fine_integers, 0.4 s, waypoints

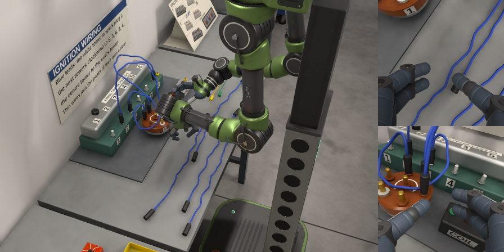R 443 -113 126, 87 32 -38, 43 -87 24, 28, tips 0 -23 145, 12 22 146, -12 22 146. L 337 75 103, 18 -23 -96, -85 -52 -3, 29, tips 0 24 146, 12 -22 147, -12 -22 147. Base. Camera -192 1327 1420, 27 -68 -68, -93 -37 0
44337,-11259,12569,-24449,-7784,-17221,2761,0,-2273,14490,1151,2221,14624,-1152,2176,14648,33745,7548,10254,26079,-14734,4126,2876,0,2355,14553,1152,-2213,14651,-1151,-2248,14682,0,0,0

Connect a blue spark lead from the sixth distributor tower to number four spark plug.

43795,-21069,9723,-26560,-12236,-13169,2846,0,-2235,14477,1152,2195,14633,-1151,2187,14642,30131,7362,7369,25722,-19847,1063,2857,0,2380,14590,1152,-2223,14656,-1151,-2212,14673,-12,-12,-1
